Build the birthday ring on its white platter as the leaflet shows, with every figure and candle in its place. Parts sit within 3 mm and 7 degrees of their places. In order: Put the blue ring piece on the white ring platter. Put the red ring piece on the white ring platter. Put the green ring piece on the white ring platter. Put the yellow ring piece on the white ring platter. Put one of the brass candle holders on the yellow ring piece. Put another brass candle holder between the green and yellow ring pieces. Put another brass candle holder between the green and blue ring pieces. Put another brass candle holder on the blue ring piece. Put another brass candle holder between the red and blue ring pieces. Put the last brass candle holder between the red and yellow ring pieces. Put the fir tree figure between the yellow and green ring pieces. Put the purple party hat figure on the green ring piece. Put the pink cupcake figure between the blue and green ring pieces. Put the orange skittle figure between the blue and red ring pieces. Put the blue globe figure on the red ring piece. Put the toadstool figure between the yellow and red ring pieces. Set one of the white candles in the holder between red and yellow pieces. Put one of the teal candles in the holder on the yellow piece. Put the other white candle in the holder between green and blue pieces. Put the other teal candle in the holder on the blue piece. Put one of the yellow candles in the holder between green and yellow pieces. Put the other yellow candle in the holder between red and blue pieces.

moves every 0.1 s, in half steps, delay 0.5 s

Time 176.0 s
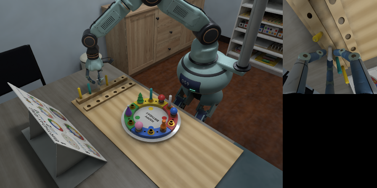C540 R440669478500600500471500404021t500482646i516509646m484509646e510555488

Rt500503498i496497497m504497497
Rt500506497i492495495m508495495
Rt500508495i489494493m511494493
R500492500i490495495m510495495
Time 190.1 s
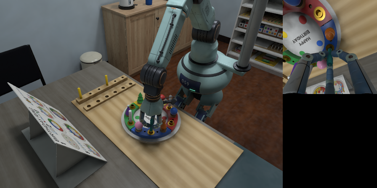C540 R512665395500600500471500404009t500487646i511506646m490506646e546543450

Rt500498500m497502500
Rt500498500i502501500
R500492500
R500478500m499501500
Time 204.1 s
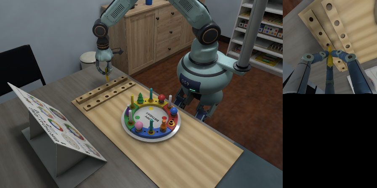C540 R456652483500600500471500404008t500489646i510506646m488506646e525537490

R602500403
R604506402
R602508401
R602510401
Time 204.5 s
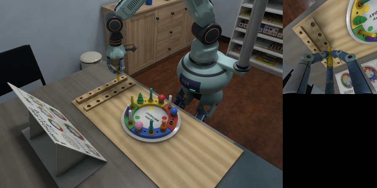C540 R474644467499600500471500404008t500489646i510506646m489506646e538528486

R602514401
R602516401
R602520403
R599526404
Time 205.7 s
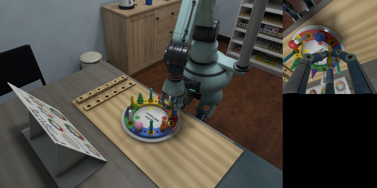C540 R535654409500600501471501404008t500489646i510506646m489506646e559528463

hold
R502504501
R502508501
R502510501
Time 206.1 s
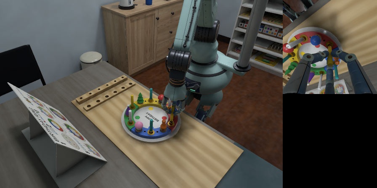C540 R536657408500600500471500404008t500489646i510506646m489506646e559529461

R500512500
R501512498
R500510500
R500510500
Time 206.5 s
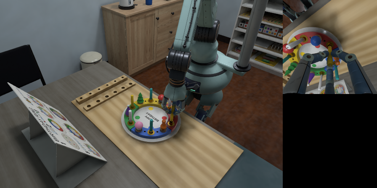C540 R536658408500600500471500404008t500489646i510506646m489506646e558529461

R500510500
R500510500
R500510500
R500510500
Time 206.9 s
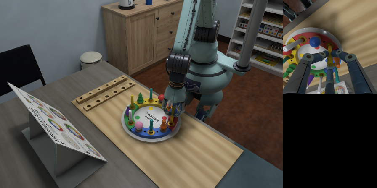C540 R536660408500600500471500404008t500489646i510506646m489506646e558530460

R500510500
R500510500
R498510499
hold
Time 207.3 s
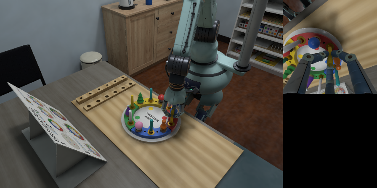C540 R536662408500600500471500404008t500489646i510506646m489506646e557531458

R500502500
hold
hold
Rt500506497i493496496m507496496
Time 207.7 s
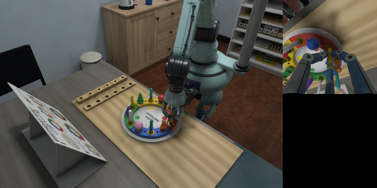C540 R536665408500600500471500404008t500489646i510506646m489506646e556532457

Rt500502499i497499499m503499499
Rt500499500i501501500m499501500
Rt500497500i503501500m497502500
Rt500495500i504502500m496502500
Rt500493500i506503500m495503500
Ri504503500m497502500
hold
R500498500
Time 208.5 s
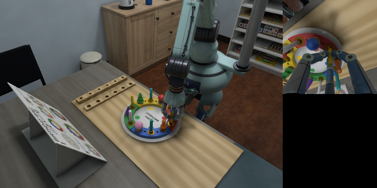C540 R536665408500600500471500404011t500488646i511507646m487507646e556533457

R500486500
R500470500
R503446505
R508426513t500493501i507503501m494504501
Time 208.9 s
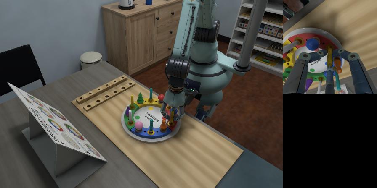C540 R536665408500600500471500404023t500481646i516509646m483510646e556533457

R518410534t500481501i517509501m484509501
R527404553t500478500i520511500m481511500
R533408566
R536416569
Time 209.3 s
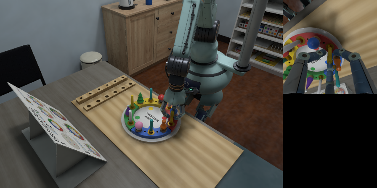C540 R536660408500600500471500404023t500480646i517510646m483510646e558529461

R534432564
R528452556
R518478540
R511496525
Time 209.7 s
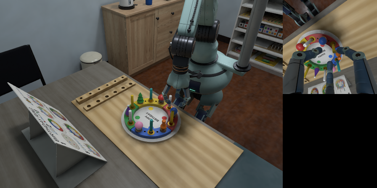C540 R540643415500600499471499404053t500464647i530517647m471517647e565521474

R505504510
hold
hold
hold
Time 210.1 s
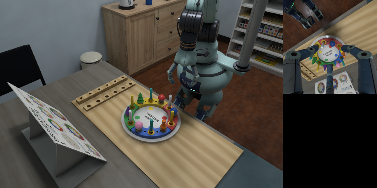C540 R547627430500600499471499404070t500457646i537521647m463521646e575513496

hold
hold
hold
hold
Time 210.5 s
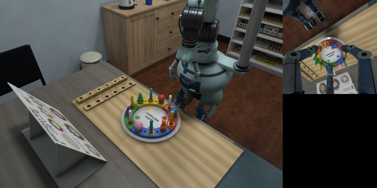C540 R548628432500600500471500404070t500457646i538521647m463521646e576513497

hold
hold
hold
hold
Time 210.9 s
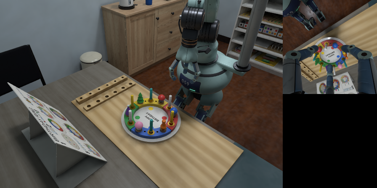C540 R548628432500600500471500404070t500457646i538521647m463521646e575513497

hold
hold
hold
hold
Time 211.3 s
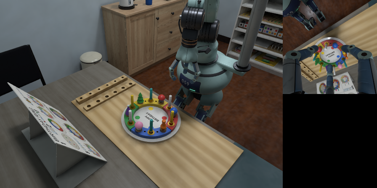C540 R548628432500600500471500404070t500457646i538521647m463521646e575513497

done
